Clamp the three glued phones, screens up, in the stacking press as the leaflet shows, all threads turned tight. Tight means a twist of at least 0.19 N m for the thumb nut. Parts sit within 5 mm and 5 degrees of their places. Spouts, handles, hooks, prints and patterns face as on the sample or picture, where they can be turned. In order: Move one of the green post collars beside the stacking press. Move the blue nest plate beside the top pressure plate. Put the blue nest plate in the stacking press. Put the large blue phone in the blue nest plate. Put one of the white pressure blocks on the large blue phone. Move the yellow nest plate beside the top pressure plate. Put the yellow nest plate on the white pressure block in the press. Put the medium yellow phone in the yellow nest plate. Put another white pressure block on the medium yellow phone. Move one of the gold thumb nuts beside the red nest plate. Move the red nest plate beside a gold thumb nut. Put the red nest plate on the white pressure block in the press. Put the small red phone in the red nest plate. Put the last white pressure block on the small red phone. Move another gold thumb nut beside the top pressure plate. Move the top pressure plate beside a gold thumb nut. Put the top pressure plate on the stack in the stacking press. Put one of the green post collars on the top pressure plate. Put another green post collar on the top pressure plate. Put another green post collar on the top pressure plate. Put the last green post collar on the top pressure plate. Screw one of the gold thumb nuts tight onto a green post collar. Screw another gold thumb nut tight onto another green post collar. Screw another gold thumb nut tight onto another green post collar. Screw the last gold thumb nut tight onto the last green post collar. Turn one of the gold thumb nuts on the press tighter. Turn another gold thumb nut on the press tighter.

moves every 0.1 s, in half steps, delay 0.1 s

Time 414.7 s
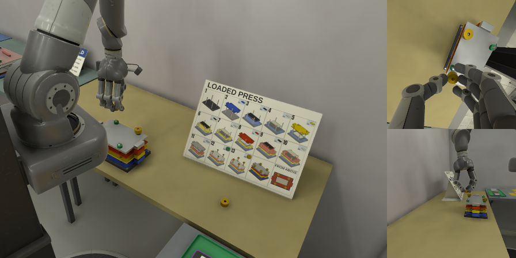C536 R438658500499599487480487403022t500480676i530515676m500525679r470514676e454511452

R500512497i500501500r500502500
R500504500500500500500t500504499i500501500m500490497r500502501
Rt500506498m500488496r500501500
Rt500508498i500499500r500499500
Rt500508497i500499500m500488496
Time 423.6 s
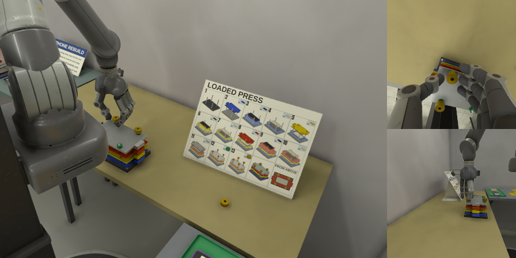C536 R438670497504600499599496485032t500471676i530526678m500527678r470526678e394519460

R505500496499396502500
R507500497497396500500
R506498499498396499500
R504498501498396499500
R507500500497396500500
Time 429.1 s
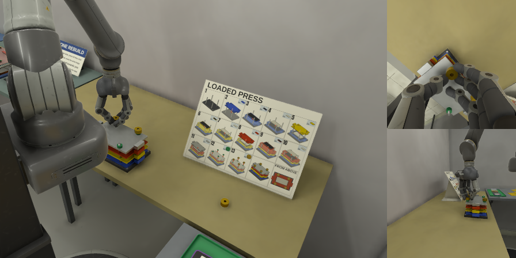C536 R439670494500600496600500509012t500482675i530513678m500517678r470497672e401517461

R493498503500606500500
R494498505500606500500
R494498505500606500500
R495498507502606501500
R497498508502604501500
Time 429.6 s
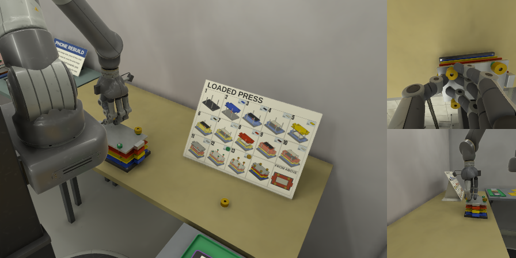C536 R436670496497600497561500421012t500482675i530513678m500517678r470497672e389523462

R500498507500598503500e456532504
R501498508500588500500
R503498507500570500500
R503498502502550501500
R504498501502528501500
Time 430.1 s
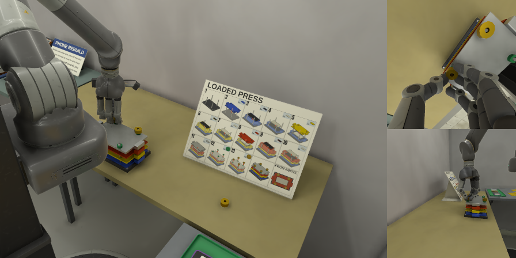C536 R436670498495600500493500400012t500482675i530513678m500517678r470497672e379530463

Ri500481491
hold
hold
Rt500512495i500490496m500493497
Rt500501500i500500501m500499500
Rt500499500i500501500m500501500r500502500
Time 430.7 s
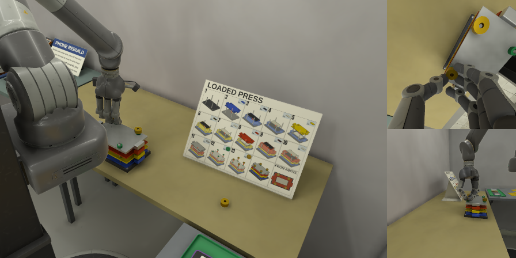C536 R436670498495600501488500401014t500481675i530514678m500518678r470497672e379531463

Rt500498500i500502500m500502500r500503501
Rt500497499i500503499m500503499r500505500
Rt500492500i500511500m500508500r500515503
Rt500489500i500514500m500510500r500521504
Ri500509500m500506500r500521504
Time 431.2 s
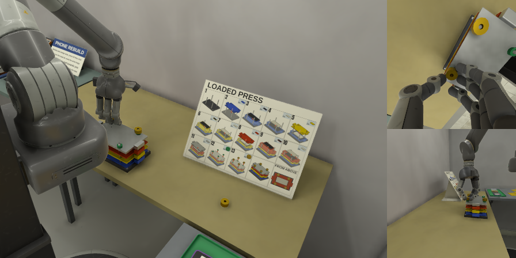C536 R436670498495600501488500401029t500473675i530523678m500526678r470511675e379530463

Rt500497500m500501500r500514503
Rt500502501r500508502
Ri500499500
Rt500502500
R498500499500490500500t500501500r500501500
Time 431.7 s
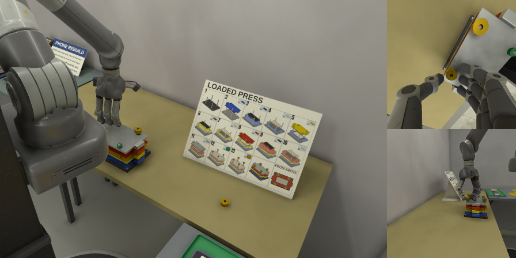C536 R436670498495600501489500401032t500471676i530527678m500527678r470525678e379530463

R500500497500472500500r500501500
R502500494500450500500
R503500492500430500500
R503500492498414499500
R503498492498402499500
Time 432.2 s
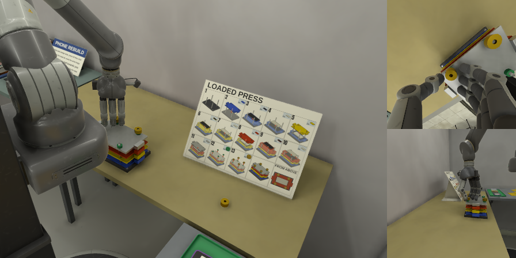C536 R436670496496600498541500409032t500471676i530526678m500527678r470526678e386525462

R507498493500398500500
R510500492500396500500
R511500495500396500500
R508500499500396500500e538480497
R510500500500396500500
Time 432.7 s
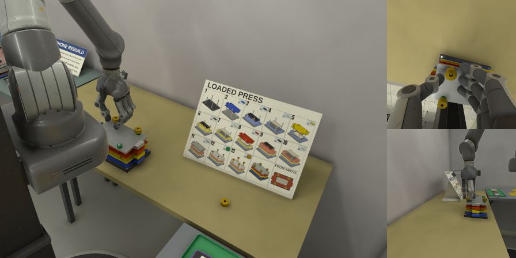C536 R439670495499600496599500485032t500471676i530526678m500527678r470526678e398518462

R510500500498396499500
R510498502498396499500
R508498506500396500500
R507500507500396500500
R507500507500396500500
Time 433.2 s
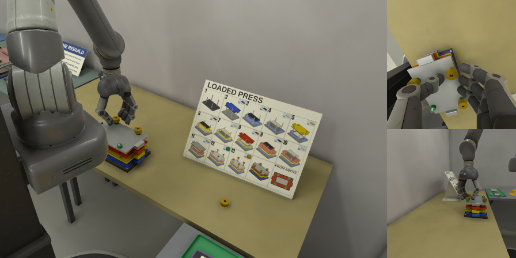C536 R441670496504600497566500575032t500471676i530526678m500527678r470526678e411514460

R505500511500398500500
R503500509500398500500
R500500510500396500500e535492495
R498498510500396500500e535494495
R494500508498396499500
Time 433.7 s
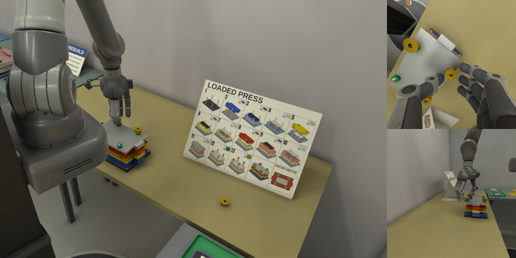C536 R442670499505600502472500596032t500471676i530526678m500527678r470526678e422511459

R495500507500396500500
R494500505500398500500
R492498504500396500500
R491500503500396500500
R491500503500398500500
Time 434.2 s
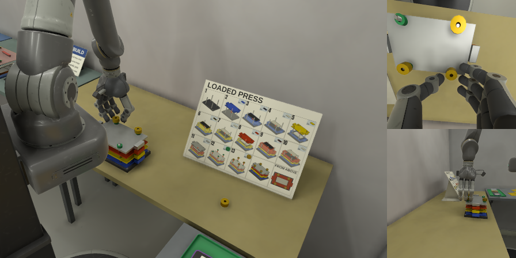C536 R440670500502600505404500528032t500471676i530526678m500527678r470526678e434510457

R490500500500398500500
R490500498500396500500
R490500493500396500500e543504494
R493500493500396500500e543506494
R493500493500400500500t500505500i500495500m500496500r500495500e545508495
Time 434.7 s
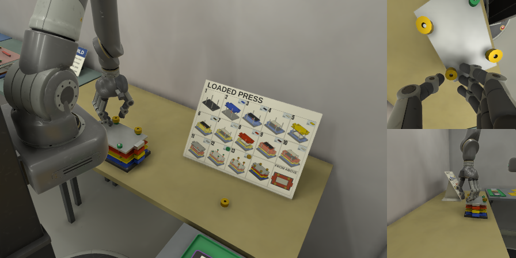C536 R437670500497600504424501435032t500471676i530526678m500527678r470526678e446511455

R495500494499408502500e542510495
R497500493499424502500t500505500i500495500m500496500r500495500e535508495
R499500494500442500500t500505500i500495500m500496500r500495500
R498500496500464500500t500505500i500495500m500496500r500495500
R500500497500486500500t500505500i500495500m500496500r500495500
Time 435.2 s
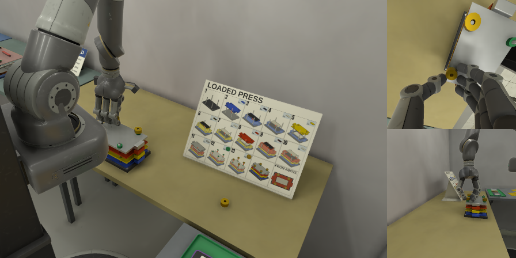C536 R436670498495600501479500402020t500477676i530519678m500521678r470519678e454513454

Rt500499500i500495500m500496500r500495500
R500500497500500500500t500499500i500495500m500499500r500495500
Ri500495500m500501500r500495500
Ri500494500r500495500
Ri500500499r500495500
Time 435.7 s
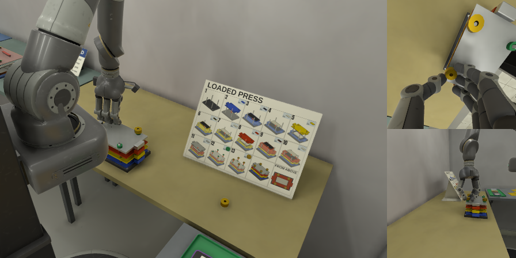C536 R436670498495600501480500402020t500477676i530513679m500520678r470512678e454513454

Rt500502499i500498499m500499500r500499500
R500502500500504500500t500513495i500493497m500494498r500496497
R500502503500518500500t500522490i500487495m500489496r500491495
R500500503500538500500t500519493i500489496m500491497r500493497
R502498504500560500500t500517493i500488495
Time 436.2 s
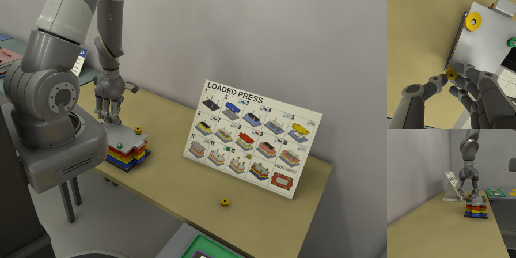C536 R436670499496600502466500406014t500481675i530512678m500518677r470503675e453513455

R504498505500580500500t500519492i500487495m500490497r500497499
R505500506500594500500t500522490i500485494m500488496r500496498
R507498505500602500500t500524489i500484494m500486495r500495498
R508498503502606501500t500525488i500483493r500496498
R509500501502606501500
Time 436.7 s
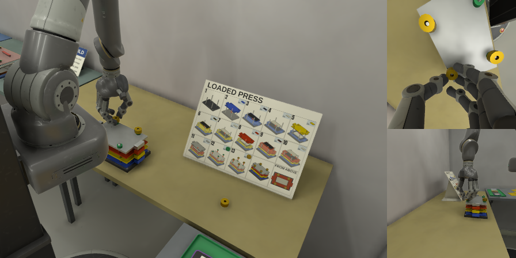C536 R438670500498600505406500465013t500481675i530512678m500518677r470498673e443511456

R507498500500608500500
R508498499500608500500
R508498496501606498500e442498506
R508498496501606498500e439500507
R506498495500606500500
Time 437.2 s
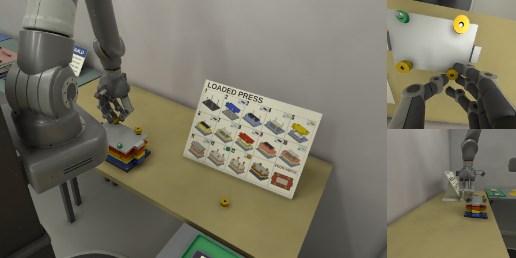C536 R441670500503600504421500561013t500482675i530512678m500518677r470497672e431510458

R505498493500606500500
R503498492500606500500
R503498492500606497500m500485494
R500498493500606497500
R499498492500604500500
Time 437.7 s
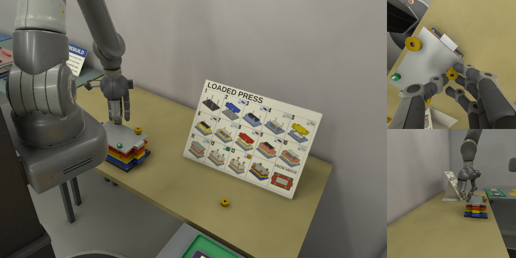C536 R442670497505600500498500600013t500482675i530512678m500518677r470497672e421511459

R497498493500606500500e451512505
R496498492500606500500
R495498494500606500500
R493498495500606500500
R494498498500606500500e445520506
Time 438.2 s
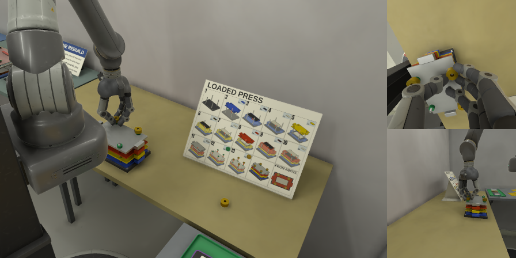C536 R440670495502600496588500547012t500482675i530512678m500518677r470497672e407515461

R494498498500606500500
R493498500500606500500
R493498503500606500500
R493498503500606500500
R495498504499606502500
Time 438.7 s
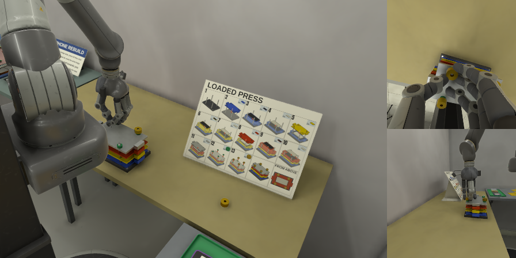C536 R437670495498600496587500451012t500482675i530512678m500518677r470497672e394521462

R497498505499606502500
R498498506500604500500e452530503
R498498506500598500500
R501498506502588501500
R502498504502570501500
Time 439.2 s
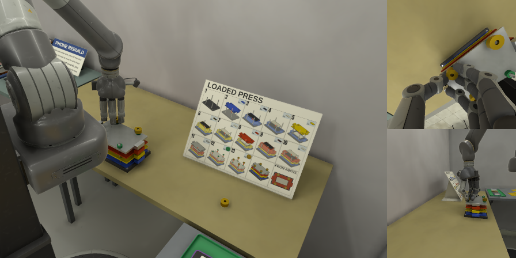C536 R436670497495600500512500401013t500482675i530512678m500518677r470497672e382528463

R502498501500550500500
R503498500500526500500
hold
R502498497
R502498497500500500500
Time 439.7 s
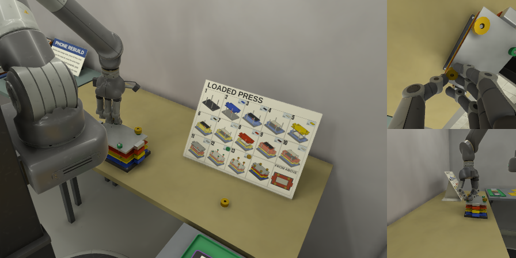C536 R436670498495600501489500401013t500482675i530512678m500518677r470497672e379531463

hold
Rt500523489i500482492m500484494
Rt500518492i500487494m500488495
Rt500506498i500495498m500496499
Rt500499500i500501500m500501500r500501500
Rt500498500i500502500m500502500r500502500
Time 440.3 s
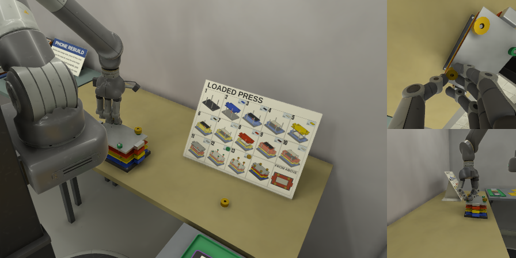C536 R436670498495600501488500401014t500481675i530513678m500518678r470497672e379531463

Rt500498500i500503500m500503500r500504501
Rt500497500i500504500m500504500r500505501
Rt500490500i500514500m500510500r500520504
Rt500489500m500507500r500521504
Rt500492500i500508500m500503500r500520504
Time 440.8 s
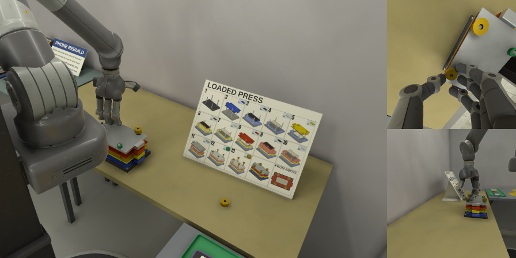C536 R436670498495600501489500401032t500471676i530524678m500527678r470514675e379530463

Rt500499500r500512502
Rt500503500
Rt500503500
R500500500500498500500r500502501
R500500497500482500500
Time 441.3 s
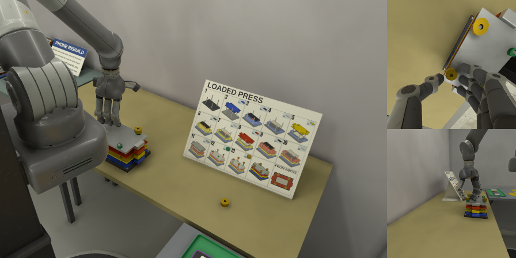C536 R436670498495600501489500401033t500471676i530527678m500527678r470526678e379530463

R501500496500462500500
R502500494500440500500e524482500
R503498492500420500500
R504500491500406500500
R506500492500400500500
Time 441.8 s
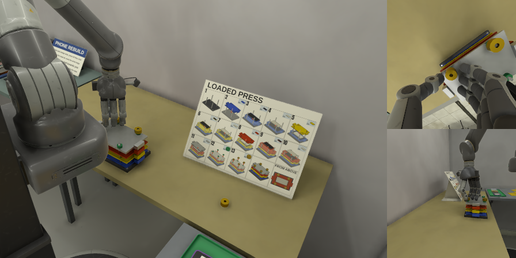C536 R436670496496600498550500413032t500471676i530527678m500527678r470527678e387524463

R509498494500396500500
R509498494498396499500e538478497
R509500497498396499500e536482498
R510500500500396500500e541482497
R512500501500396500500
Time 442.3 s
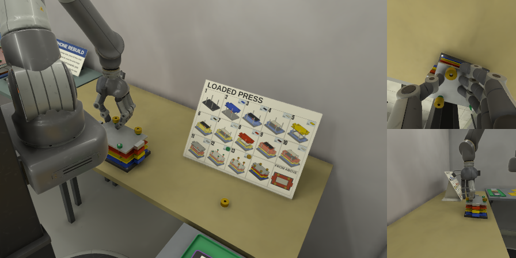C536 R439670495500600495600500495032t500471676i530527678m500527678r470527678e399518462

R512500501500396500500
R508498503500396500500
R508498506498396499500
R507500507498396499500
R503500509500396500500
